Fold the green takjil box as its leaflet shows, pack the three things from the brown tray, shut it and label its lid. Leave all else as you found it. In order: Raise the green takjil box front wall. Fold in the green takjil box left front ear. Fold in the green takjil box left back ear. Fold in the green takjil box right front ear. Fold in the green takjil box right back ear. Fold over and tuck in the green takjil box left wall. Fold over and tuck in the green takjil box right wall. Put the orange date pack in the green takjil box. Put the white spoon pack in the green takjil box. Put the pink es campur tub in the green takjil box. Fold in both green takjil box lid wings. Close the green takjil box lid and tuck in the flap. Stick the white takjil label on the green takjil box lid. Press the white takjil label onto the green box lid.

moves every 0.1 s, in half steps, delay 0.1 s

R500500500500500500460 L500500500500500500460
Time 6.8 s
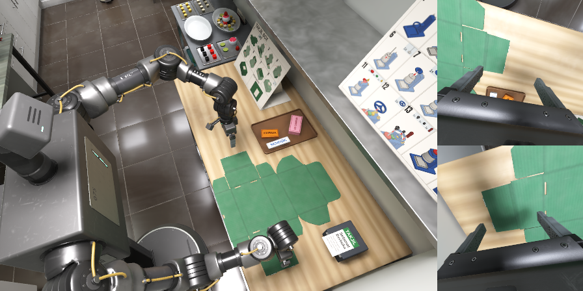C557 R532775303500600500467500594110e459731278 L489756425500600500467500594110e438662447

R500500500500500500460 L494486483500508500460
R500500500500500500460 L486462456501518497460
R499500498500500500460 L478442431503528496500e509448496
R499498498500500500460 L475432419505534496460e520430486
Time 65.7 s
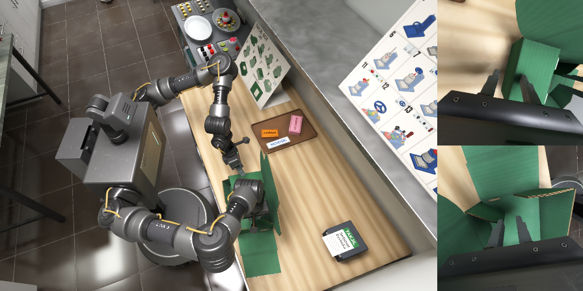C557 R513779336503600500401503486026e481685288 L504773386539589478514470406046e490681451

L537572507537494489463e503530393
L538590520542494491500e501540389
R517508499501500502500 L514510498496500506500
L513510505500500504506
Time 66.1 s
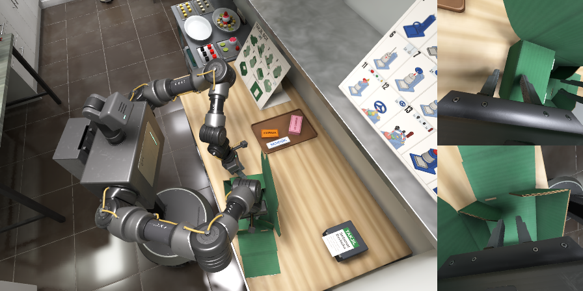C557 R511780335502600501401502486024e481685288 L505772383545588482513474404033e489680447

hold
hold
hold
hold
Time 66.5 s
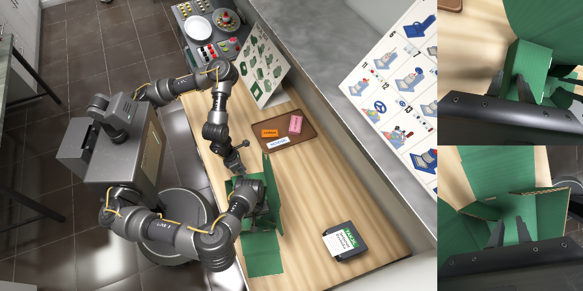C557 R513779336503600501401503486025e481685288 L506773384544588482513473405045e489680447

hold
R504506500 L503512501503500501480
R508504498 L503516501
R514500498
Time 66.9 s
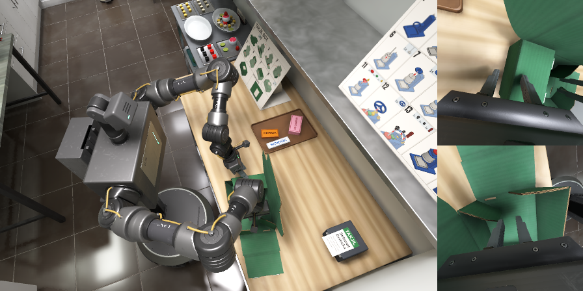C557 R513780336502600501401503486025e482685288 L507773384544588482513474404046e489680446

R521494497
R523488498
R522482496498500501540
R513470490498502505540
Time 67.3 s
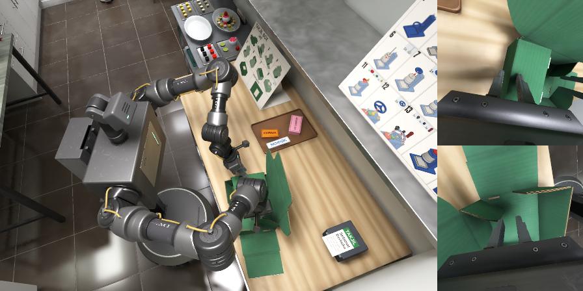C557 R516777335502600501401502486025e481684289 L507772384545587481513473405027e489680447

R504460480499502512540
R499464465498502514540
R499476452497500517540
R501490445497500517540
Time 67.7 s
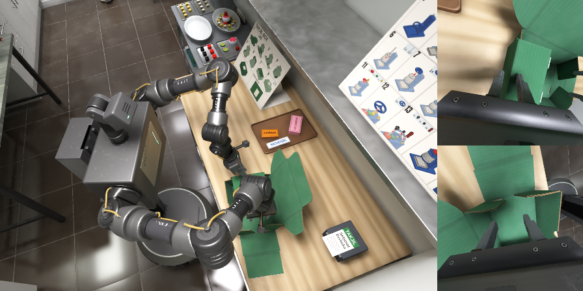C557 R517770330495600499401495487069e480680289 L507772384545587481513473405027e489680447

R503496450498502514534
R501500469
R501500488500500504500
hold
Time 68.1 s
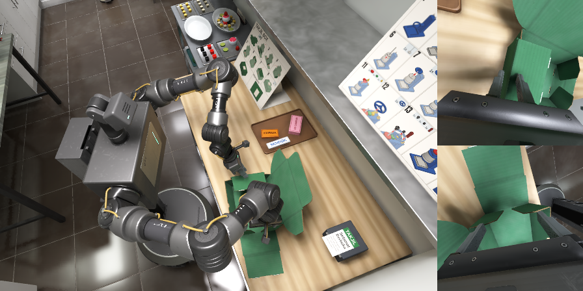C557 R516768322487599498402487487110e479680287 L507772383545587481513473405027e489680447

hold
hold
hold
hold
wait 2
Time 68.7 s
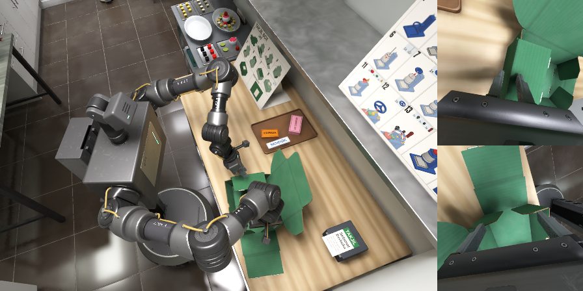C557 R516768322487599498402486487110e479680288 L507772384545587481513473405027e489680447

R503516501500502487500e491500476
R503530505502502472500e484506457
R503532505502502477500
R502524504502502490491
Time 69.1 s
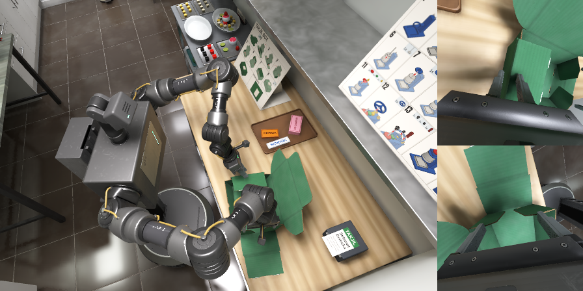C557 R516772323499600499401499488110e477681282 L507772384545587481513473405027e489680447

R504516503 L501516506
R503514501501500502473 L501510506
R502516499
R499516498501500502475 L501506502
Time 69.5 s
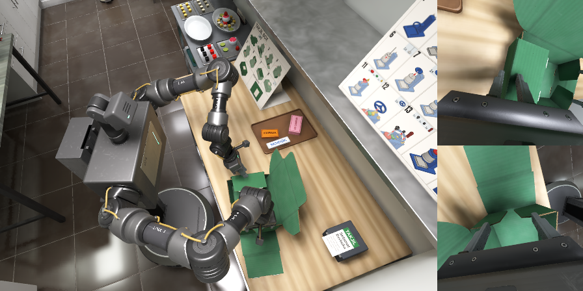C557 R516774323500600500401500489083e477682281 L507772384544588482513474404026e489680446

R499518498
R500516500499500503478
R501518502
R500514504498500501495
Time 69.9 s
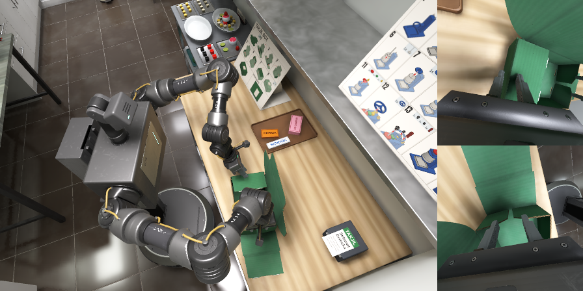C557 R516776323500600500401500489047e478683282 L507772384544588483513474404026e489679446

R499514507
R498512510
R499514512
R498514510
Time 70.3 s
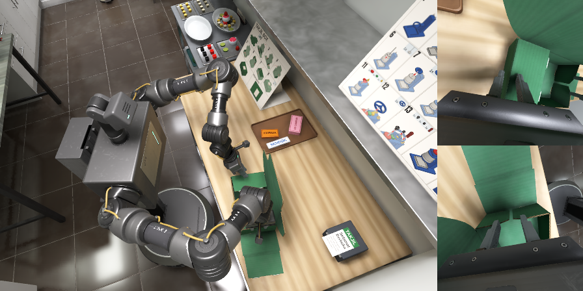C557 R516776325501600499401501489043e479683283 L507772384544588483513474404026e489679446

R500516504
R501518502
hold
hold
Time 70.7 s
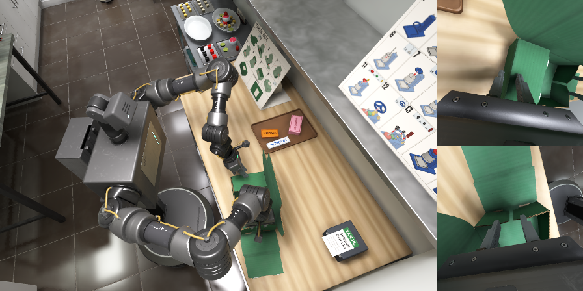C557 R516776326501600499401501489043e479683283 L507772384544588483513474404026e489679446

hold
R499520498 L512502501499504507519
R499522498 L518496500497506512500
L517502490494506511500
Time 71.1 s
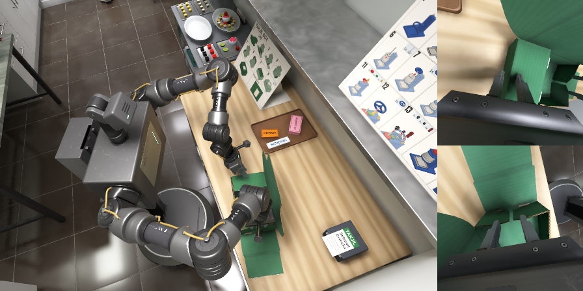C557 R516776326501600499401501489042e479684283 L508772384541589481512474404033e489680449

L511512477495504509500
L507520472499500503500
L509520476504498498500
L508518485
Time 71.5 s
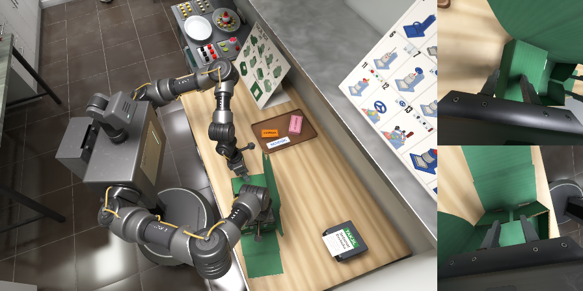C557 R516776326501600499401501489042e479684283 L509774380538590479512473405045e490683447

L506510495
hold
hold
L504506500
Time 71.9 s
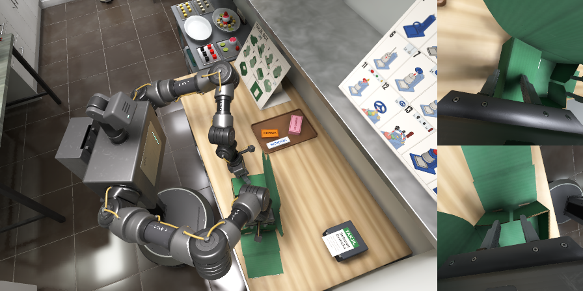C557 R516776326501600500401501489042e479684283 L509775379539590480512473404045e490684446

L512516497505500497500
L519528493508500494500
L523540498518498492500
L524546504526498490464e494512421
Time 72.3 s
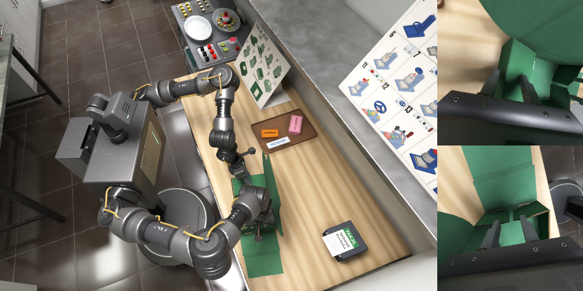C557 R516776326501600500401501489042e479684283 L512779378542589485511478403046e491686440

L522546510532498489500e491516414
L521542517532498489500e489518424
L516532519525498493500
L509522514514498498500
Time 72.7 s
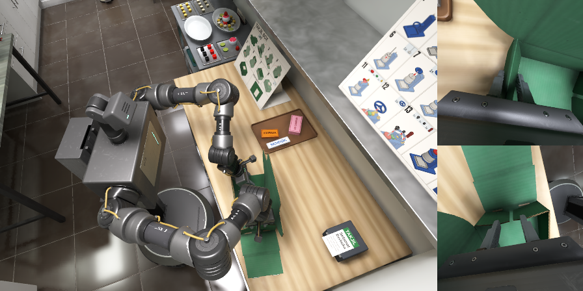C557 R516776326501600500401501489042e479684283 L514786381548588503511497401018e489688426

L510516507506498499500
hold
hold
L507512501
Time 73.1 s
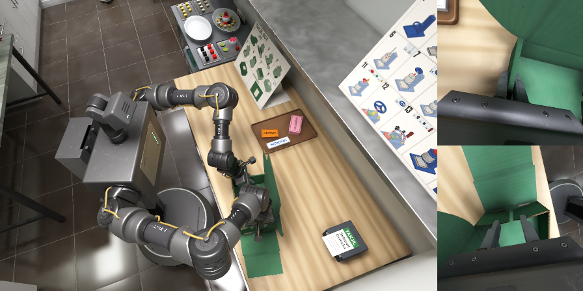C557 R516776326501600500401501489042e479684283 L514787381548587506512500401012e488689424

L507510501
hold
hold
hold
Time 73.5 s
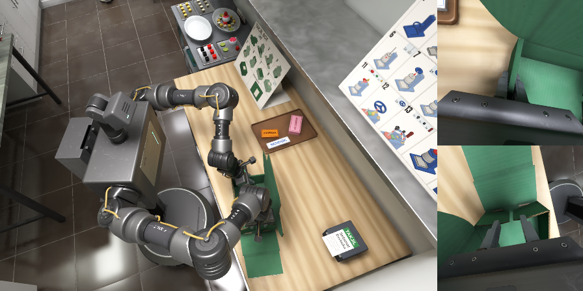C557 R516776326501600500401501489042e479684283 L514787382548587506512500401011e488689424

hold
hold
hold
L505514497
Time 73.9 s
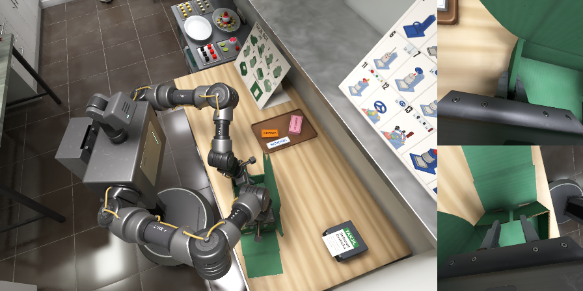C557 R516776326501600500401501489042e479684283 L514787382548587506512500401011e488689424

L505522496
L503526496
L503530496
L505532496
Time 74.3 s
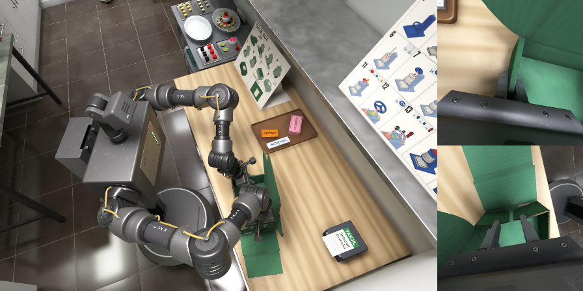C557 R516776326501600499401501489042e479684283 L514788382547588506512500401011e489691424

L505536496
L506538495
L506540495
L508540494
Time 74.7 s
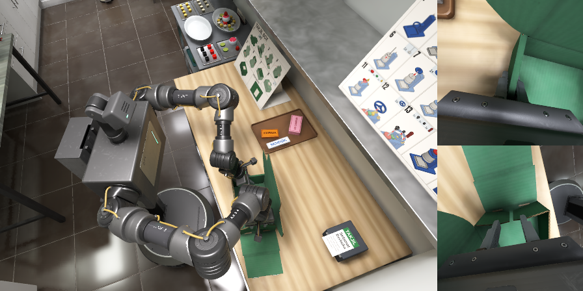C557 R516776326501600499401501489043e479684283 L514790381544589505513500401012e489692425

hold
hold
hold
L511536495503500488512
L510538493
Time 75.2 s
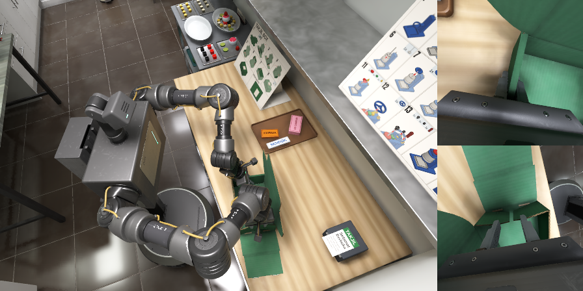C557 R516776327502600499401501489043e479684283 L514790381543590505512500401012e489692425

L512538492
L512538492
L512538492504498485500
hold
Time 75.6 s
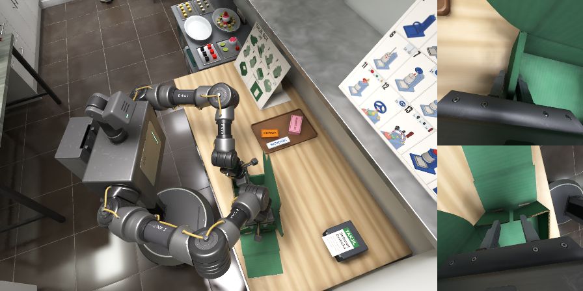C557 R516776327502600499401501489043e479684283 L513790381542591504511499401024e490692426

L513538494
L513538494
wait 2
L513526500508494483486
L511514506
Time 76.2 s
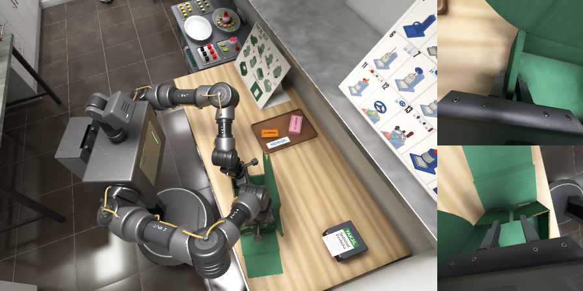C557 R516776327502600499401501489043e479684283 L513791381542591502510498400024e490692427

L511502506
L511494504
L509496500
hold
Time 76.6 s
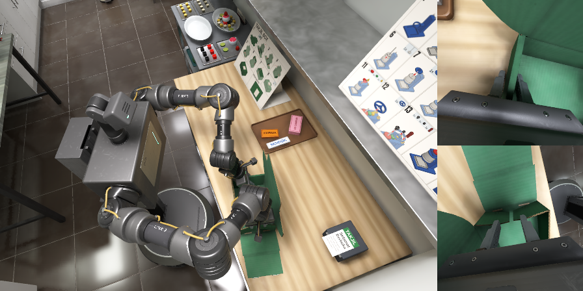C557 R516776327501600500401501489043e479684283 L514789381546588506512500401024e489691424

L504504498501500497495
hold
L504506498501500497496
L504506498
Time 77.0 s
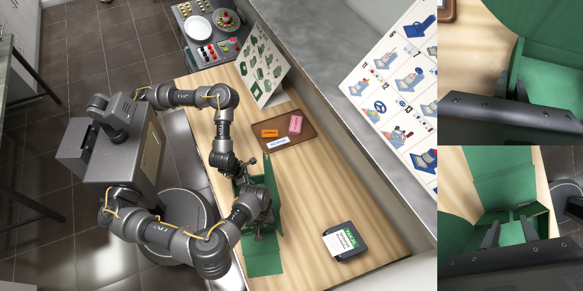C557 R516776327501600500401501489043e479684283 L514788381547588506511500401014e489690424

hold
hold
L504508498
L504516498
L504526498
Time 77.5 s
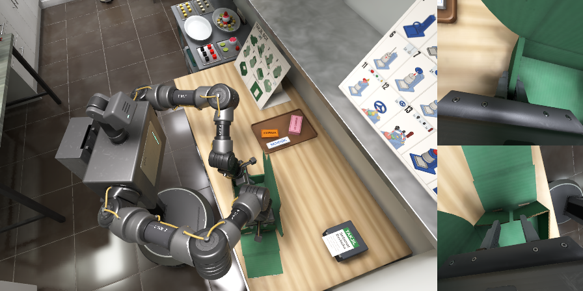C557 R516776327501600500401501489043e479684283 L514788382547588506512500401011e489691424

L505534496
L506540493501500497513
L506542493
L507542492
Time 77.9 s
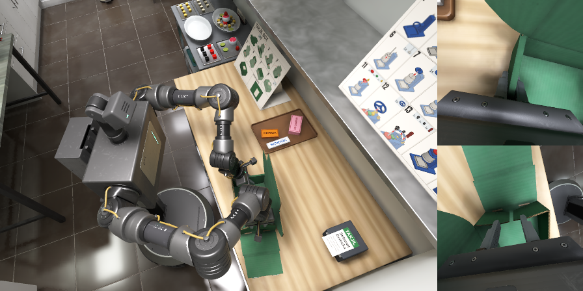C557 R516776327501600499401501489043e479684283 L514790381545589505512500401016e489692426

L510542493
L511544495
L513546494
L513546494
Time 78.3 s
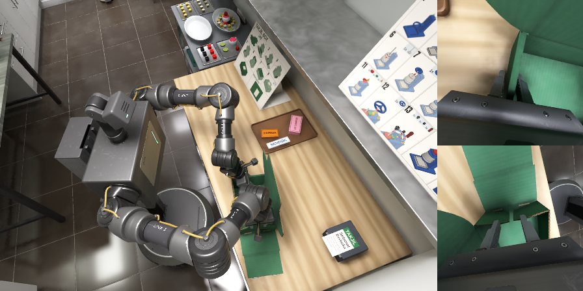C557 R516776327502600499401501489043e479684284 L513791381542591503510499401024e490693427

L513546494
R502522495
hold
hold
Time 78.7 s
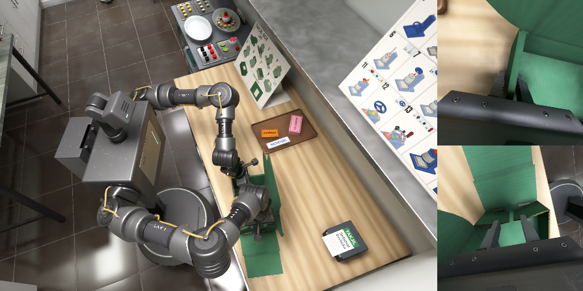C557 R516776327502600499401501489043e479684284 L513791381541591502509498400024e490693428

L517526499e491514458
L519506502507496481500e490498465
L520490506e489486472
L519480507506496484476
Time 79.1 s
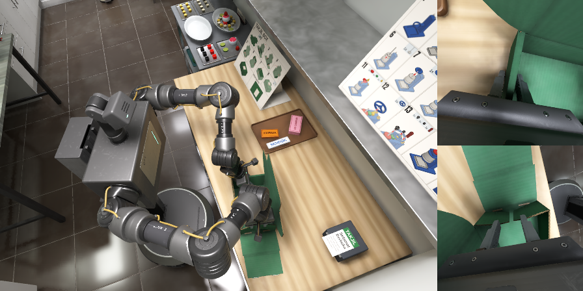C557 R516776327501600500401501489043e479684283 L514789381543590503509499400024e489691427

L513486505
L506494504503498492500
L504498498
hold
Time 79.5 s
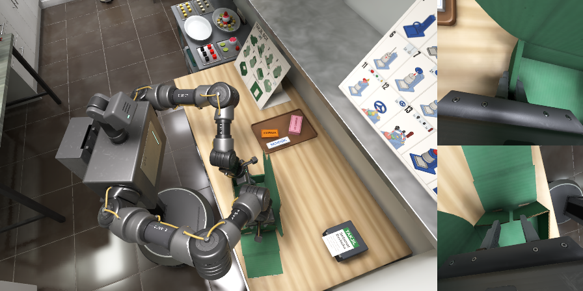C557 R516776326501600500401501489043e479684283 L515787382547588506511500401009e489689425

R501522497
hold
R501522497 L504500498
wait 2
L504508498498500496508
L503514496
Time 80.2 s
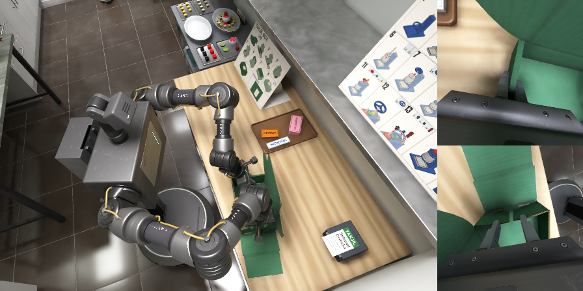C557 R516776326501600499401501489043e479684283 L515787382547588506511500401009e489689425

L503520496
L500524496
L502530495
L502534495
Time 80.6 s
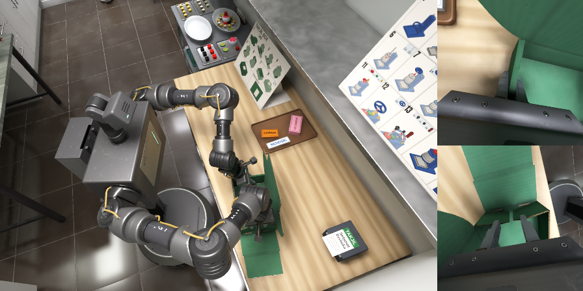C557 R516776326501600499401501489043e479684284 L515789382547588505511500401010e489691425

L502538495
L504540494
hold
L506536495
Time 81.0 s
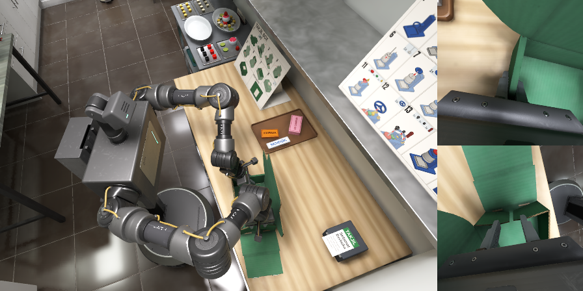C557 R516776326501600499401501489043e479684284 L515790382544590505511500401010e490692426

hold
hold
L508536494
L508540494504500489510
L507542492504500489508
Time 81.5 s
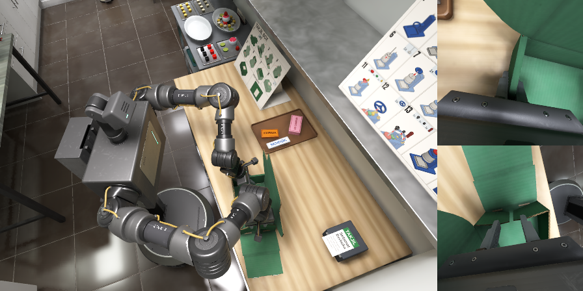C557 R516776327501600499401501489043e479684284 L514790382544590505511500401013e490692426

L509544491
L510544493
L510544493
L511544495506496484500
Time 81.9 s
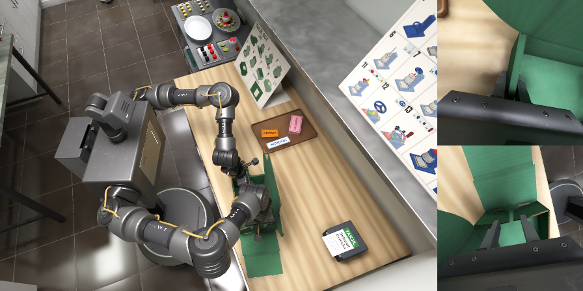C557 R516776327501600499401501489043e479684284 L514791381542591502509498400018e490693428

hold
hold
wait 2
L511542499512496483505
L512542501517496483500
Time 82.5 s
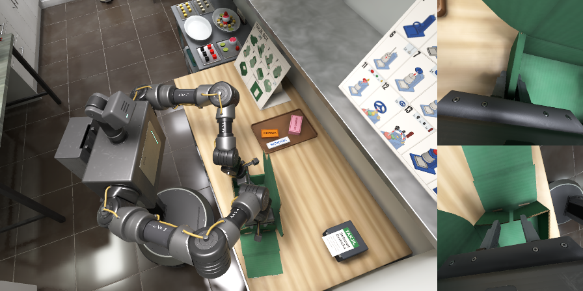C557 R516776327501600499401501489043e479684284 L514791381541591502509498400018e490693428

L511542504521494484500
L511542504521494484500
L511544504521494484500
L510542502521494484500
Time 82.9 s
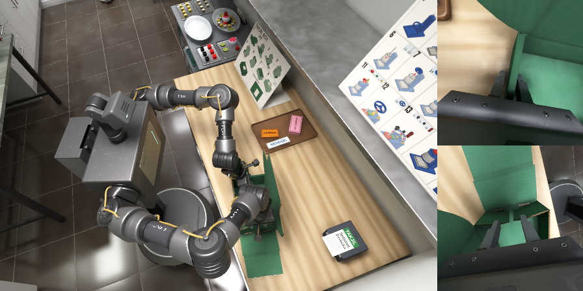C557 R516776327501600499401501489043e479684284 L514791382540591508508506400023e489693424

hold
L511544499
hold
hold
L511526495498492481503
